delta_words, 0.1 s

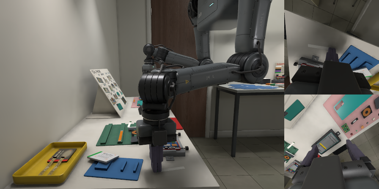R 46 110 1026, 0 100 0, 50 -1 87, 94. L 31 260 401, 0 100 0, -99 0 -17, 0. Base. Camera 273, 0 17 99, 100 3 0

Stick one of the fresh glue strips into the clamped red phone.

R right 0 L right 0 tipaway 0 close 1
